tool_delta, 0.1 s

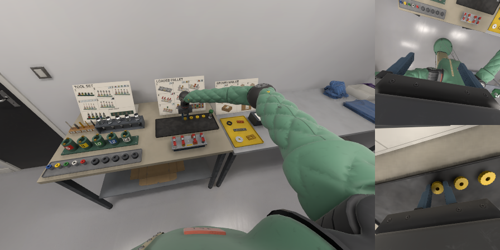R -18 720 792, 0 100 0, 98 0 18, 28. L -318 -130 224, 0 100 0, 98 0 17, 110. Base. Head -10 45. Camera 740, 0 71 70, 100 0 0

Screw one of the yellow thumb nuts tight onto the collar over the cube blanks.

R500500491500500500472 L500500500 B500500500
